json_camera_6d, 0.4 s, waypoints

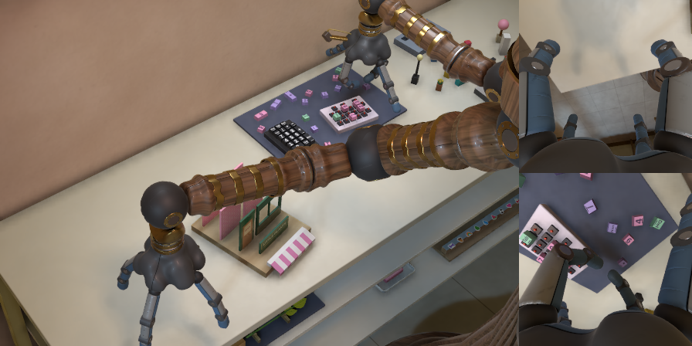R 283 -247 2235, -3 70 71, 83 -38 41, 19, tips 0 -19 163, 146 0 158, 0 19 163, -146 0 157. L -171 252 1579, -3 70 71, 39 -65 65, 195, tips 0 110 179, 110 0 179, 0 -110 179, -110 0 179. Base. Camera 1469, 3 -70 -72
{"right": {"position": [0.283, -0.247, 2.235], "rotation": [-0.562, -0.601, 0.568, 0.827, -0.383, 0.413], "gripper": 0.019, "thumb": [0.000, -0.019, 0.163], "index": [0.146, 0.000, 0.158], "middle": [0.000, 0.019, 0.163], "ring": [-0.146, 0.000, 0.157]}, "left": {"position": [-0.171, 0.252, 1.579], "rotation": [-0.921, -0.297, 0.253, 0.389, -0.649, 0.653], "gripper": 0.195, "thumb": [0.000, 0.110, 0.179], "index": [0.110, 0.000, 0.179], "middle": [0.000, -0.110, 0.179], "ring": [-0.110, 0.000, 0.179]}, "base": [0.000, 0.000, 0.000]}

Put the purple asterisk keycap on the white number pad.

{"right": {"position": [0.304, -0.269, 2.263], "rotation": [-0.583, -0.593, 0.555, 0.812, -0.402, 0.423], "gripper": 0.019, "thumb": [0.000, -0.019, 0.163], "index": [0.146, 0.000, 0.158], "middle": [0.000, 0.020, 0.163], "ring": [-0.146, 0.000, 0.157]}, "left": {"position": [-0.172, 0.253, 1.579], "rotation": [-0.921, -0.298, 0.252, 0.389, -0.650, 0.653], "gripper": 0.195, "thumb": [0.000, 0.110, 0.179], "index": [0.110, 0.000, 0.179], "middle": [0.000, -0.110, 0.179], "ring": [-0.110, 0.000, 0.179]}, "base": [0.000, 0.000, 0.000]}
